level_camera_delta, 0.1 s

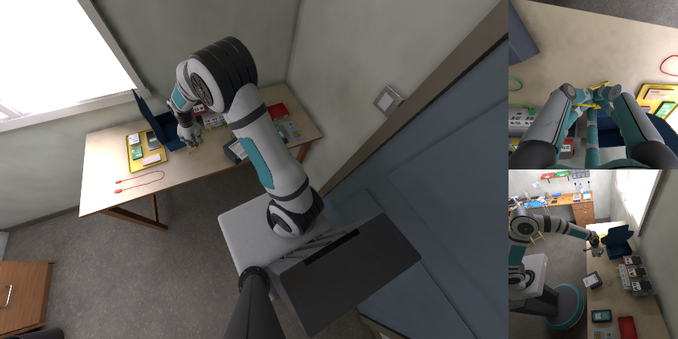R -306 702 523, -11 99 5, -90 -12 43, 15, tips 0 -12 145, 10 -4 144, 9 9 145, -15 16 145, -9 -2 144. Base. Camera 1692, 0 89 46, 100 0 0

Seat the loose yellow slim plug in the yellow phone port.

R505497525502518503486t500503499i495502497m495496497r505497498l504501497 B500500500
